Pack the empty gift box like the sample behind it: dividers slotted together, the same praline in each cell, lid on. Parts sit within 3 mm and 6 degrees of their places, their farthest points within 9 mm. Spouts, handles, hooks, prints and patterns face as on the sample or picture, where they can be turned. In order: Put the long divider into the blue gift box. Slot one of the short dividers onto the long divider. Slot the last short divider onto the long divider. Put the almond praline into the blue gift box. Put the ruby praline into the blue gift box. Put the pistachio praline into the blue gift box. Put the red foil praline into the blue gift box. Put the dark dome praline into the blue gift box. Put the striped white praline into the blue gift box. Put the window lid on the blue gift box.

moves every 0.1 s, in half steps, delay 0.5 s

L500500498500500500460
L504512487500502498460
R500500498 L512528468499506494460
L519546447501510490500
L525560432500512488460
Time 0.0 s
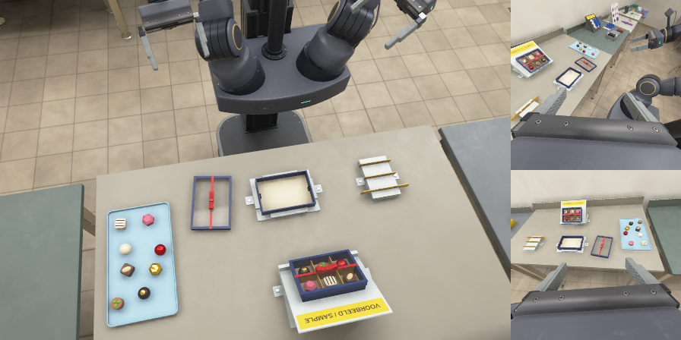C563 R461647393529558424406503466110e470624510 L567632408426550455443488582110e610612512

L528568424500514488460
L528570422500514486460
L528572422500514486466
L528570424500514488500
L530570423500514488500
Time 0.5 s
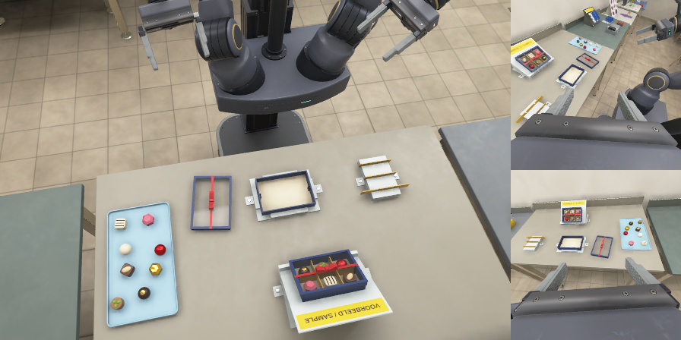C563 R462647393529558424406503466110e470624510 L570640400426554460448491585076e610607504

L530570423500514486500
L530570423500512486500
L530570423500512488500
L529568426500514488500
L529568426502514488500
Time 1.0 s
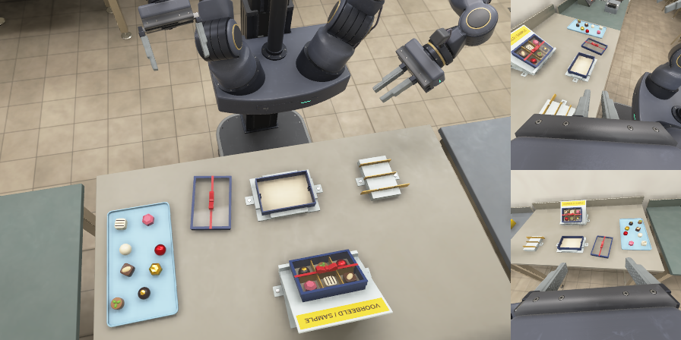C563 R461647393529558424406503466110e470624510 L578659379428563470459497591020e604595471

L529566428503512490500
L528564434503510490500
L520552449501508492500
L512540468499506494500
L508528485499502496500e496520472
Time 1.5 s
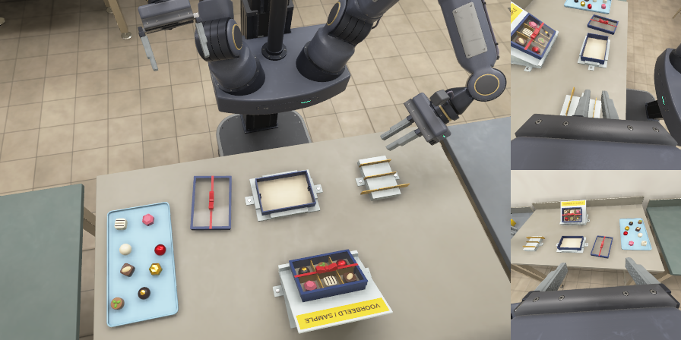C563 R461647393529558424406503466110e470624510 L586679358433571481472500596020e598599436

L503522494
L500516498
L500506500500500500500
L500500502
hold
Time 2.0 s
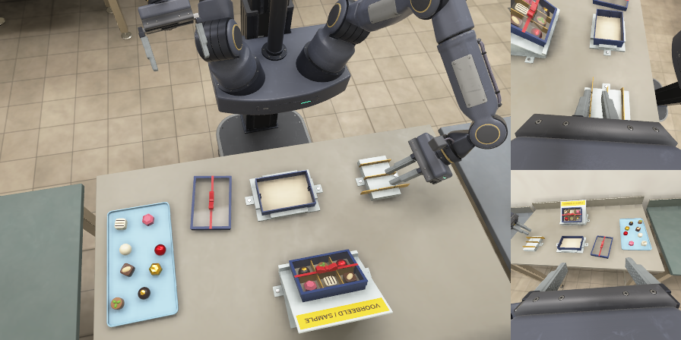C563 R462647393529558424406503466110e470624510 L591693343437576488481500598020e598612414

hold
hold
hold
hold
L498496502
hold
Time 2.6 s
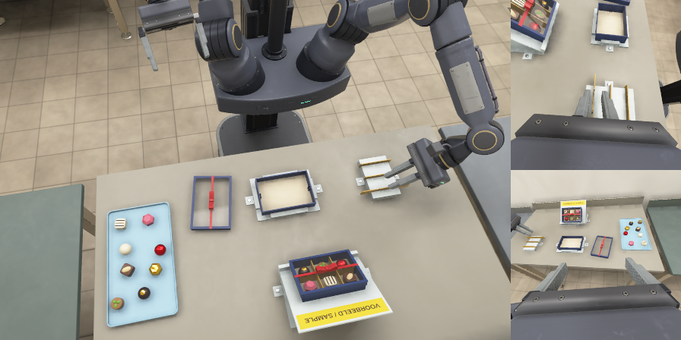C563 R461647393529558424406503466110e470624510 L591696343437577488481500598020e598614411

hold
L500500502
L502510500
L502520500
L502524498
L502524498
L502522498
L502518500500498500480
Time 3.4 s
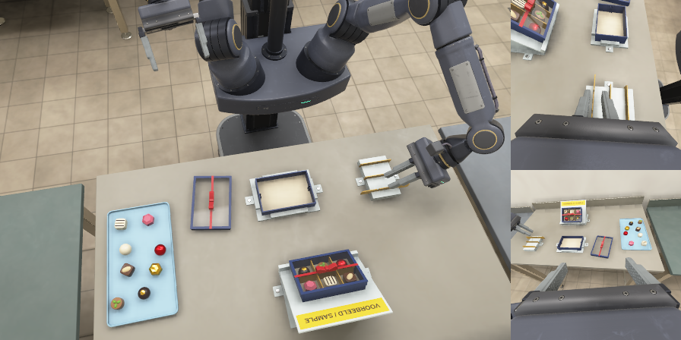C563 R461647393529558424406503466110e470624510 L591696343437577488481500598020e598615411

L500512502
L498506502
hold
hold
hold
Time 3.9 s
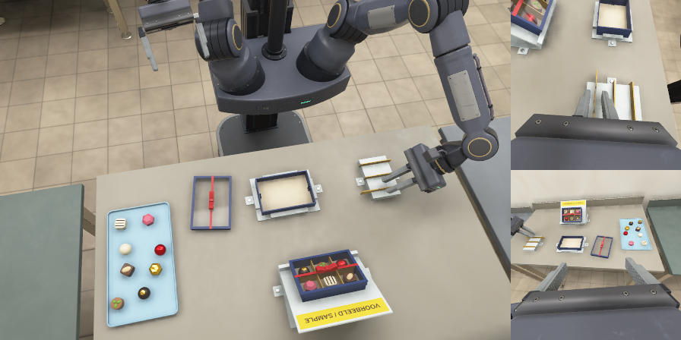C563 R462647393529558424406503466110e470624510 L592703342437577488481500598020e599617409

hold
hold
hold
L500480502
L498462502
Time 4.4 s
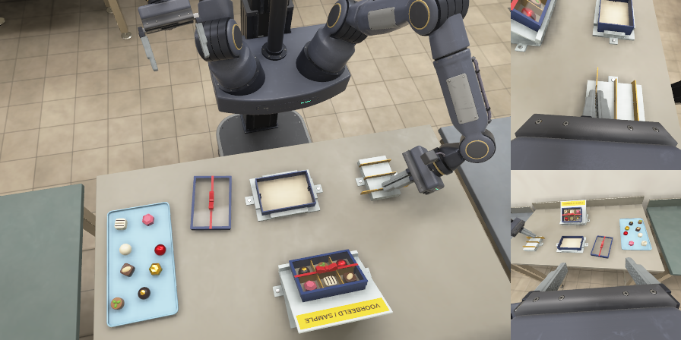C563 R461647393529558424406503466110e470624510 L592704342437577487480500598001e599618408

L492444501
L478438499
L443456497
L409478496
L393492496e451480509
L391494496
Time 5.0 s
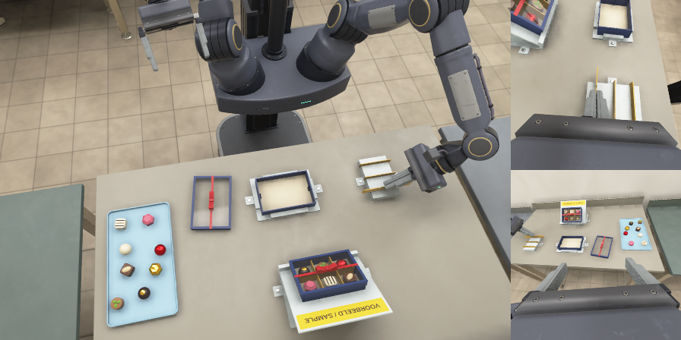C563 R462647393529558424406503466110e470624510 L592700342437577487480500598001e598616410

L388496495
L390498494
L393500496
L391502496
L390502494
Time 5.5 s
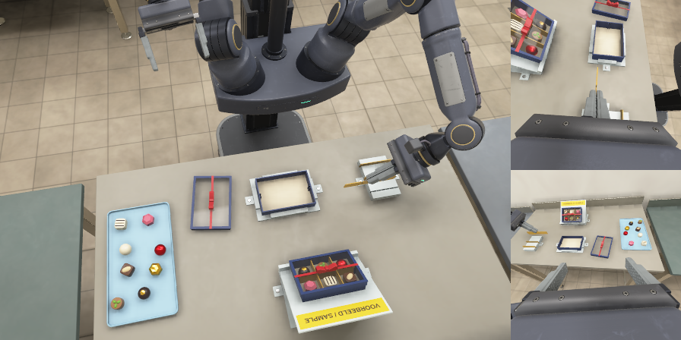C563 R461647393529558424406503466110e470624510 L574691341437577487480500598001e590610414

L399504495e449506495
L421508496e457508494
L447514499e471508492
L472518500
L486520502
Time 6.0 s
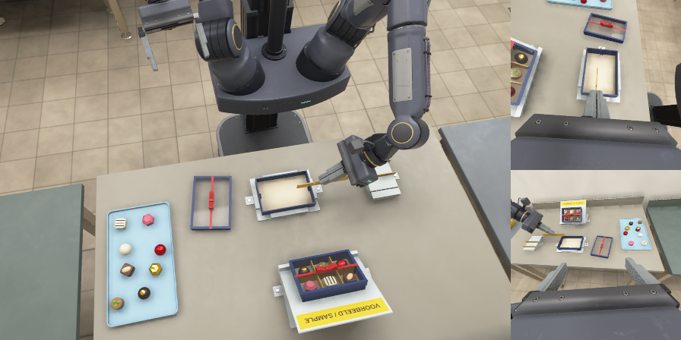C563 R461647393529558424406503466110e470624510 L543691340437577488480499598001e578607415

hold
hold
L502498502
hold
hold
